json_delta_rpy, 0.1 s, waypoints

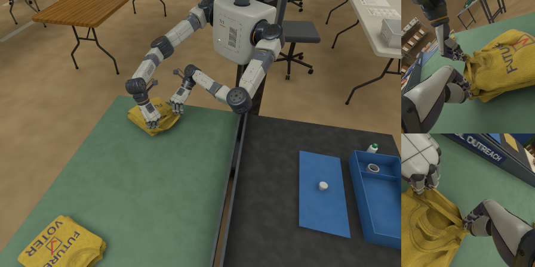R 637 4 871, 4 -24 -97, -16 96 -24, 0, tips 15 43 125, 22 54 127, 4 51 125, -13 47 122, -28 49 109. L 486 -6 862, 14 2 -99, -97 -20 -14, 0, tips 12 -41 125, 22 -52 126, 2 -49 125, -13 -47 122, -28 -49 110. Camera 1078 882 1769, -46 -53 -71, -76 66 0

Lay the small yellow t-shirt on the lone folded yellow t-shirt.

{"right": {"position": {"x": 1.9, "y": 11.2, "z": -2.2}, "rotation": {"roll": -2.8, "pitch": -0.7, "yaw": 0.0}, "thumb": {"thumb_x": 6.3, "thumb_y": 42.0, "thumb_z": -25.3}, "index": {"index_x": -3.2, "index_y": -27.8, "index_z": -13.6}, "middle": {"middle_x": 0.7, "middle_y": -11.5, "middle_z": -6.5}, "ring": {"ring_x": 0.0, "ring_y": 0.5, "ring_z": 0.0}, "little": {"little_x": 0.1, "little_y": 0.0, "little_z": 0.0}}, "left": {"position": {"x": -5.2, "y": 5.1, "z": -0.2}, "rotation": {"roll": 0.1, "pitch": 0.0, "yaw": 0.0}, "thumb": {"thumb_x": 8.3, "thumb_y": -43.2, "thumb_z": -25.0}, "index": {"index_x": -3.6, "index_y": 26.6, "index_z": -13.3}, "middle": {"middle_x": 3.1, "middle_y": 11.2, "middle_z": -6.1}, "ring": {"ring_x": 0.0, "ring_y": -0.6, "ring_z": -0.1}, "little": {"little_x": 0.1, "little_y": 0.0, "little_z": 0.0}}}
